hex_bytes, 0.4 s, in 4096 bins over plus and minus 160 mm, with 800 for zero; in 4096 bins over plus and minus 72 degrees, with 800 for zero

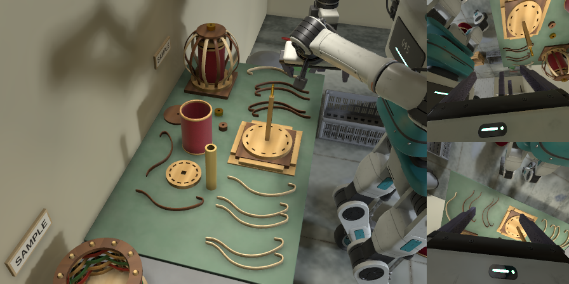R 321 705 1159, 0 100 0, 0 0 -100, 128. L 269 626 936, 29 75 59, -94 11 33, 128. Base. Camera 958, 0 68 73, 100 1 0

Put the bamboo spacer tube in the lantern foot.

800800800800800800000AA67EF7958939E2B99000800800800
